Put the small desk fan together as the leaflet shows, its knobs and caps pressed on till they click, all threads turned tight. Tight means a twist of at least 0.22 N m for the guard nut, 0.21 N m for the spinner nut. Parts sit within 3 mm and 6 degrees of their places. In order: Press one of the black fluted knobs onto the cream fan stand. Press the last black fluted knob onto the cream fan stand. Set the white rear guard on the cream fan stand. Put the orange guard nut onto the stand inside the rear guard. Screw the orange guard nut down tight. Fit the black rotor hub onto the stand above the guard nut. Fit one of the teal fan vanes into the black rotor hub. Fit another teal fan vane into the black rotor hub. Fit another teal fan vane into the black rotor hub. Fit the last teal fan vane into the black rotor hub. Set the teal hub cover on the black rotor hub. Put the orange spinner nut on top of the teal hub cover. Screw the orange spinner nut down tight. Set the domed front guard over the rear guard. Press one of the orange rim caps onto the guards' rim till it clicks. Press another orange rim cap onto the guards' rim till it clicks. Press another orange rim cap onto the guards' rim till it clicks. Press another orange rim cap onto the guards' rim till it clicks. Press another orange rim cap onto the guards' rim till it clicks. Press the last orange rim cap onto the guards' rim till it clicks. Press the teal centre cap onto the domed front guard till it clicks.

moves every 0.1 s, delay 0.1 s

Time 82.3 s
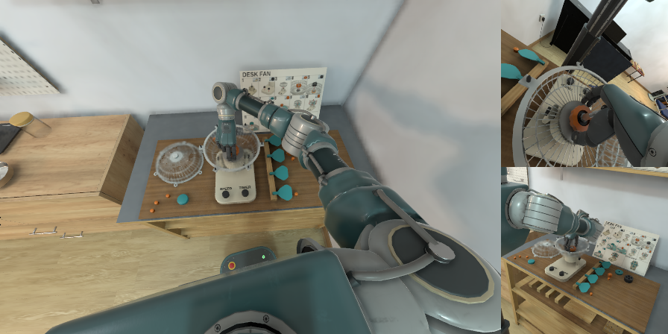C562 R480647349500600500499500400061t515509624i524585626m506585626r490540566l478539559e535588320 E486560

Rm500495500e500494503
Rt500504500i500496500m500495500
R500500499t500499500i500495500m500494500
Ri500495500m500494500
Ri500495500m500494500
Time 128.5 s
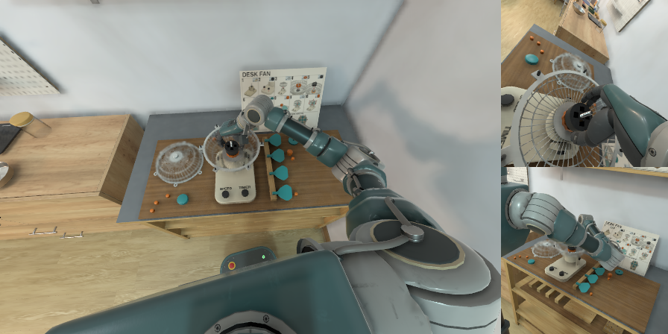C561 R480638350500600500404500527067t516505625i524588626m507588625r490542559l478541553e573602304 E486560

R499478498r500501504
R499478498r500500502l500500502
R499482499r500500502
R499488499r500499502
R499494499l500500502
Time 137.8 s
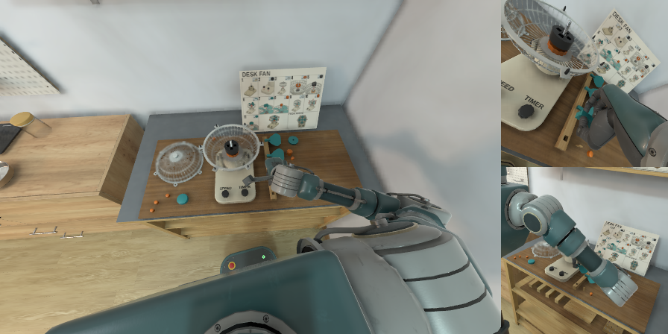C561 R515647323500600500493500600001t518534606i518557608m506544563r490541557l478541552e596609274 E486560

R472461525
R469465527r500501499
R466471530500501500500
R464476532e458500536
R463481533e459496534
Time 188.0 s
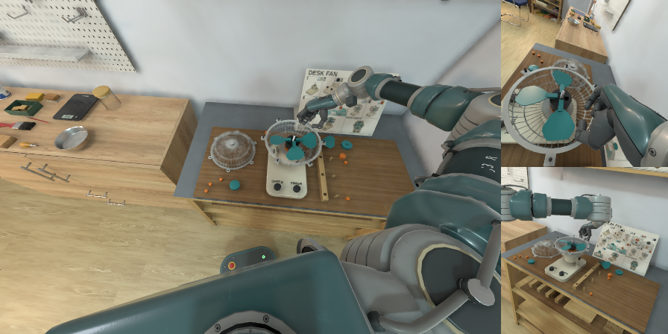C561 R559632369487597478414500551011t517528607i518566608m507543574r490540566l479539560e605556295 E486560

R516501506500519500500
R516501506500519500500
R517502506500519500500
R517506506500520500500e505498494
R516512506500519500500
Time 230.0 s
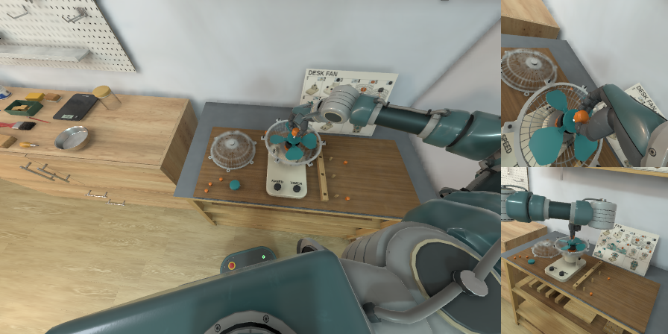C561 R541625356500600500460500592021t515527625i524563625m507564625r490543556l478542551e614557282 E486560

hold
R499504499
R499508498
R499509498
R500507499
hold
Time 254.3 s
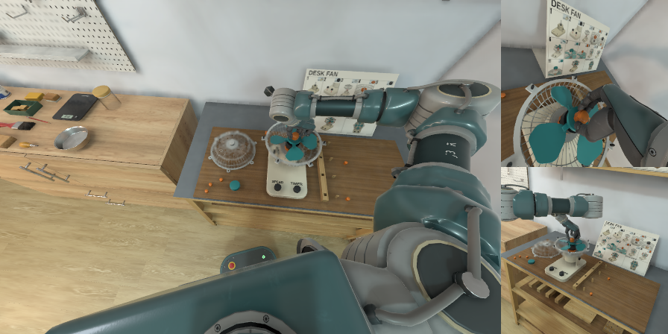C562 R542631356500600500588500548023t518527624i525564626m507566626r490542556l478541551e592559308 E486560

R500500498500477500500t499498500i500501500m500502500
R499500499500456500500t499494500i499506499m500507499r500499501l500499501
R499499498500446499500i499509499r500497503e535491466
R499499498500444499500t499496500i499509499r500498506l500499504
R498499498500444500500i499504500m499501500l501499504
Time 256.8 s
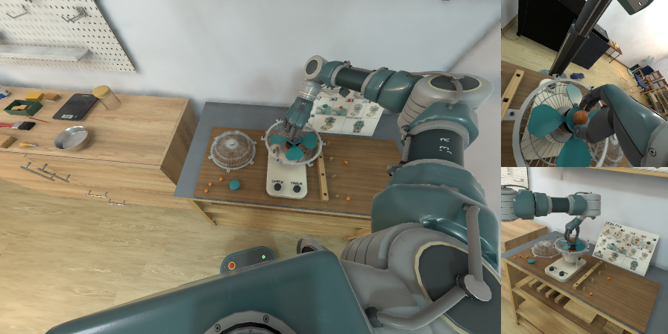C562 R542630356499600500471500404037t515521625i524573626m506573625r490540566l478539559e584558314 E486560

hold
hold
hold
hold
hold
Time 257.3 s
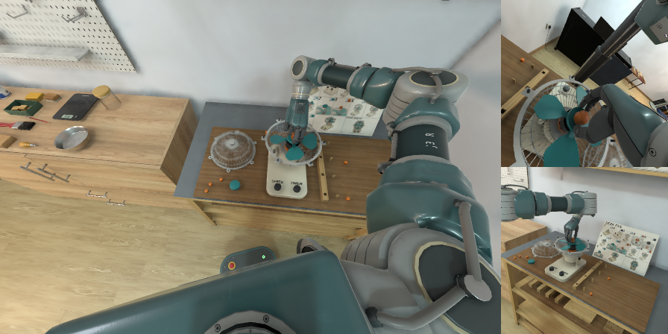C562 R543630356500600500489500401037t515521625i524573626m506573625r490540566l478539559e582558316 E486560

R499498498t500506500i500494500m500495500
hold
Rt500506500i500494500m500495500
Rt500500499i500494500m500495500
Ri500494500m500495500
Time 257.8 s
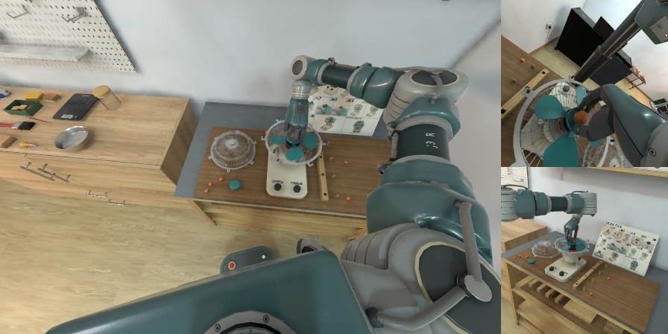C562 R543630356500600500489500401027t515525625i524566626m506567625r490540566l478539559e582558315 E486560

Ri500493500m500495500
Ri500493499m500495500
R499500499500503500500i500499499m500495500
R499500499500522500500t500506499i499496498m500498498e509500494
R500500500501543500500t501513498i498493498m500496498r500500497l501500498
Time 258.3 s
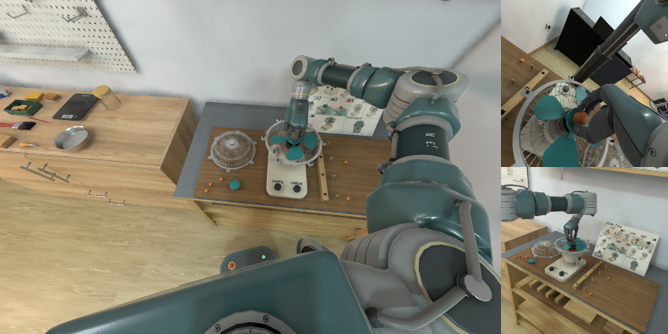C561 R543630356500600500484500401024t515523624i524561626m506562626r490540566l478539559e584558315 E486560

R500500499501554501500t501518496i498490497m500493496e533500476
R500500499501556501500t502515496m500491496r500500497l501500497
R500500499501556501500r500500497
R500500499501556500500m499490496l501500498e536497464
R500500499501556500500r500500497l500500498
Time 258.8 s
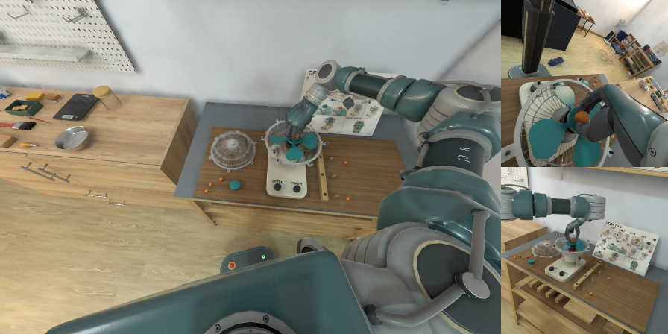C561 R542631356501600500409501458020t514527623i524560625m507563625r490540562l479539556e602558299 E486560

R501500499501555501500r500500497l500500498
R501500499501548501500
R501500499501541501500t503513497r500501497l500501498e515494478
R501500499501537500500
R501500498501534500500
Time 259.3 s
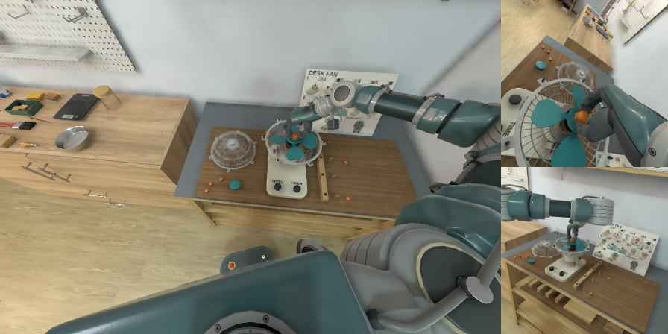C561 R542631356500600500410500543020t515527623i524561626m506564625r490540558l479540553e613555286 E486560

R501500497501532500500i498490497r500501499l500501498
R501500497500531500500
R501500497500531500500
R501501497500533499500r499502499
R501501497500535499500
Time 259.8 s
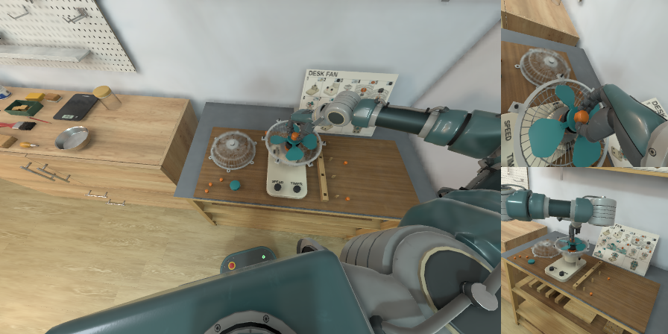C562 R542631356500600500455500589020t515528624i524561626m506564626r490542556l478541551e614556283 E486560

R501500497500537499500
R501500497500543499500
R500501497500550499500e480504531
R500500497501554499500
R500500497500556499500e466504541
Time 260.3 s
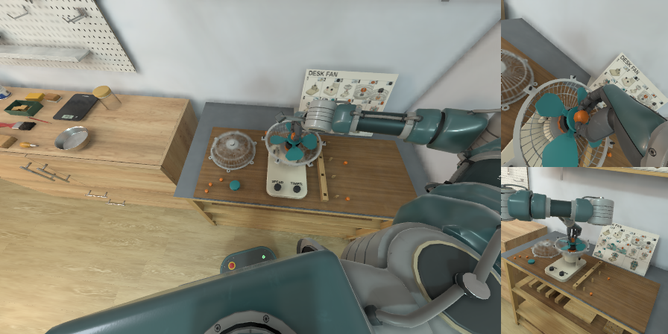C562 R542631356499600500525500597020t516528624i524562626m506564626r490543556l478541551e605558295 E486560

R500500497500556500500
R500500496500552499500
R499500496499533499500
R499500496499513499500
hold
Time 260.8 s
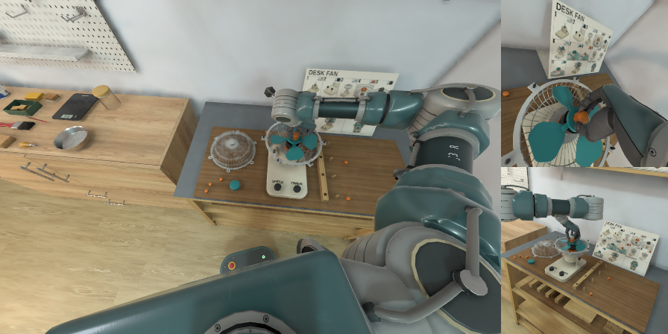C562 R543630356499600501587500549020t516527624i524561626m506563625r490543556l478541551e593560307 E486560

hold
R499499496t499510497i498492497m500493497
Rt500503499i499497499m500498499
Rt500499500i500501500m500501500
R498500496499496499500t500499500i500501500m500501500e502497499
R499500497499477499500t500498500i500501500m500502500e512493490
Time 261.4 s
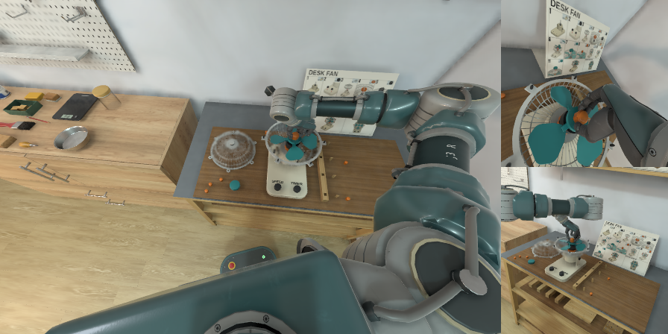C562 R542631356500600500585500553024t517526624i525564626m506565626r490543556l478541551e593560308 E486560

R499500498499457500500t500497500i500501500m500502500
R499500497500448500500t499494500i500506499m500507499r500499501l500499501
R499500497500445500500t499494501i499510499m500507500r500499502l501498503
R498500498500444500500t498497501i499510499r500498506l501498505
R498499498500446500500t499500500i499505499r500499504e526493464
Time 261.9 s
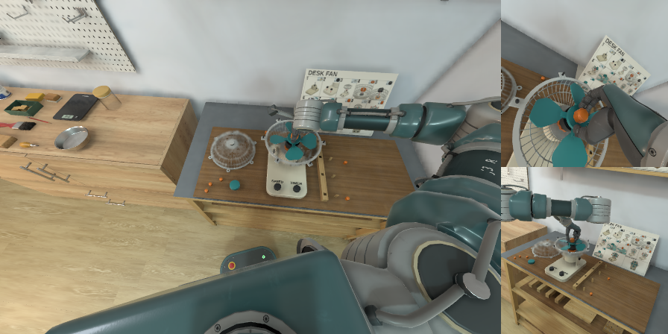C561 R542631356500600499515501599039t516519624i524574625m506572625r490541558l479539553e608558292 E486560

R499498498501453500500i500499500m500501500
R499498499501459501500r500498503l500501503
R499500499500463501500t499500500r500498503
R499499499500466501500r500499503l500500503
R500499499501468500500r500500502
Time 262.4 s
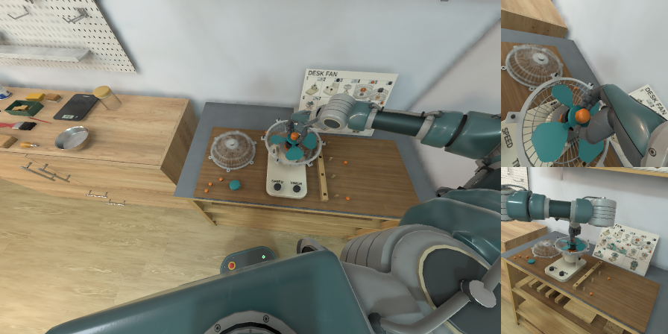C561 R542631356501600499443501582037t515521624i524573625m506573626r490539564l478540558e614555283 E486560

R500498499501469500500
R500499499500469500500r500501501e497497508
R499499499500468500500r500501501
R499499499500467500500
R499499498500464500500e490514514
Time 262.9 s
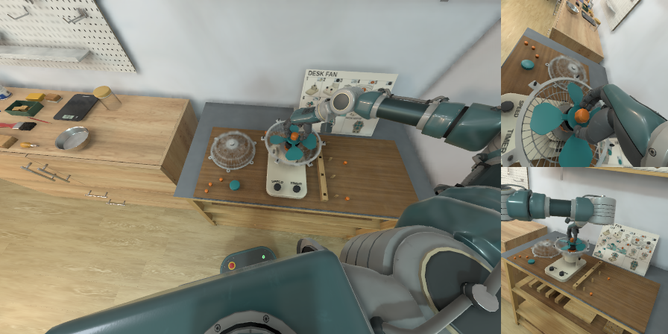C561 R542631356501600500407501537037t515520624i524573625m506573626r490540566l478539559e611555287 E486560

R499499498500456500500
R499499498499449500500
R498498500499446500500
R498500499500445499500
R499500498500445499500e463504536
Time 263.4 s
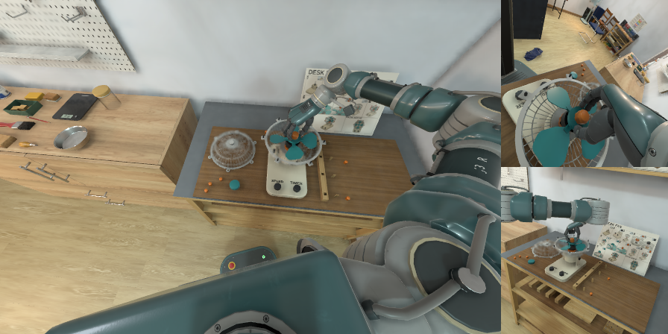C562 R542630356500600501414500449037t515520624i524573625m506573626r490540566l478539559e599560302 E486560

R500499498499445499500
R500499499500446498500e462495530
R500500499500452498500
R500498499500472498500
hold
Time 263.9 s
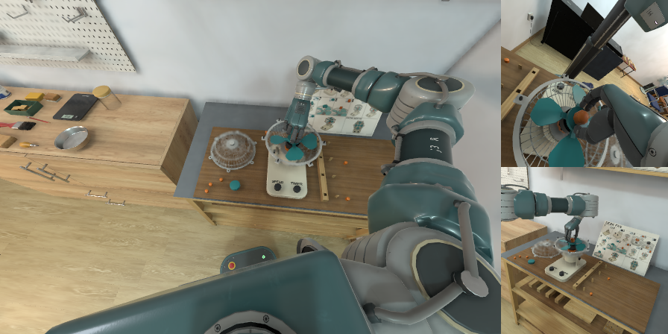C562 R543631356499600500480500402037t515520624i524573625m506573626r490540566l478539559e584560314 E486560

R501499498500499499500
hold
Rt500503500i500496500m500496500
Rt500505500i500495500m500495500
R499499499i500495500m500495500
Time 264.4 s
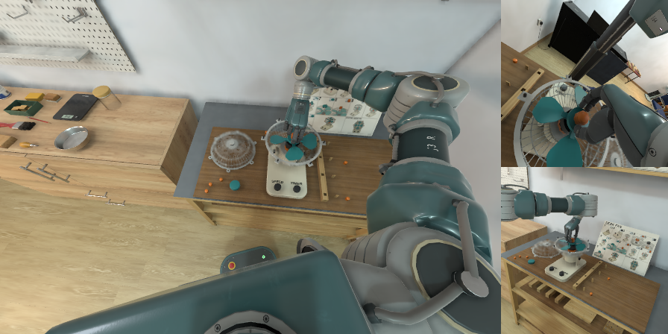C562 R543631356500600500481500402032t515523624i524570626m506570626r490540566l478539559e584560314 E486560

Rt500504500i500495500m500494500
Rt500499500i500495500m500494500
Ri500494500m500494500
Ri500494500m500494500
R499500498i500494500m500500499
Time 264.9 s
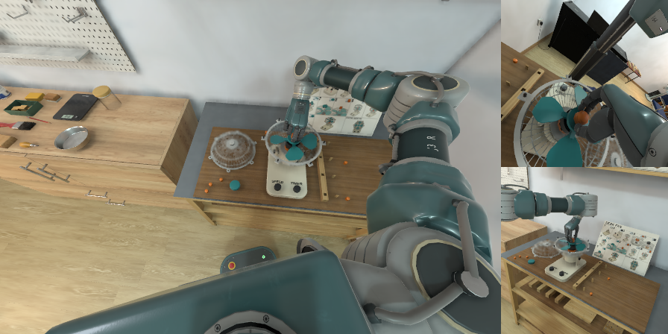C562 R543631356500600500481500402025t515523624i524562626m506563626r490540566l478539559e584560315 E486560

R499500499500506500500t500501500i500499500m500498499
R499500499501526500500t501508499i499497499m500495498r500500499
R500500499501545500500t501513497i498495497m500492497r500500497l501500497e526501482
R501500499501553500500t501515497i498492497m500491497
R500499499501555501500t502515496m499491496r500500497
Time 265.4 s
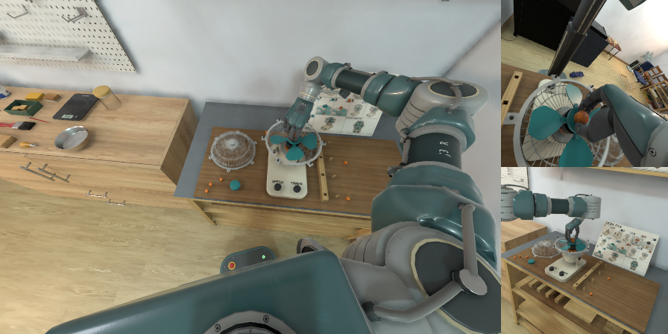C561 R542631356501600500433501426021t514526624i523561625m507563626r490540563l479539557e593560308 E486560

R500499499501555501500t502515496i499492497m499490496r500500497l501501498e536496466
R501500499501555501500l501501498
R501500499501555501500r500500497l500501498
R501499499501553501500m500489496r500500497l500500498
R501499498500545500500e518493474
